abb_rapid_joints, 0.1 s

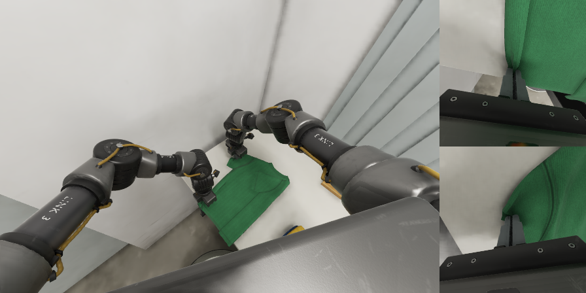R joints 70 10 -119 45 -55 0 17, 606 -241 15, 6 -11 -99, -90 -43 -1, 2. L joints 67 -9 -119 72 -60 -14 -71, 412 -29 15, 1 0 -100, -90 -43 0, 4. Torso joints 870. Base. Head -15 52. Camera 122 -19 778, 59 -16 -79, -26 -97 0
T_ROB_R: MoveAbsJ [70.1,10.4,-118.6,45.3,-54.8,-0.1,16.5], vmax, fine, tool0;
T_ROB_R: g_MoveTo 2.2;
T_ROB_L: MoveAbsJ [67.5,-9.4,-119.1,72.2,-59.5,-14.1,-70.9], vmax, fine, tool0;
T_ROB_L: g_MoveTo 3.5;
Set_torso [869.6];
Set_base [0.0,0.0,0.0];
Set_head [-14.9,52.1];

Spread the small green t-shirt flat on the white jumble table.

T_ROB_R: MoveAbsJ [70.9,11.4,-118.1,47.7,-55.6,-0.9,17.3], vmax, fine, tool0;
T_ROB_R: g_MoveTo 0.0;
T_ROB_L: MoveAbsJ [67.6,-9.4,-119.0,72.5,-59.7,-14.1,-70.6], vmax, fine, tool0;
T_ROB_L: g_MoveTo 1.2;
